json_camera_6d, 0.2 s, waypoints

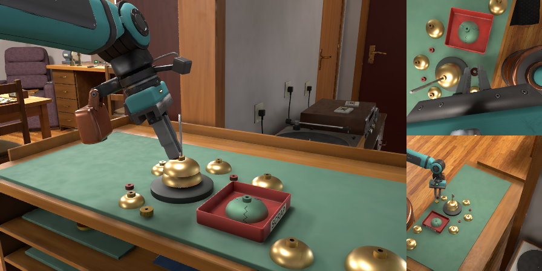R -54 26 631, 40 89 22, -11 28 -95, 17. Camera 341, -1 -96 -28
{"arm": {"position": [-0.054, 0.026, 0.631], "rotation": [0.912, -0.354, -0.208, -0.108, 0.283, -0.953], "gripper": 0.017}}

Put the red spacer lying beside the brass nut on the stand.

{"arm": {"position": [-0.053, -0.034, 0.660], "rotation": [0.901, -0.333, -0.277, -0.186, 0.279, -0.942], "gripper": 0.000}}
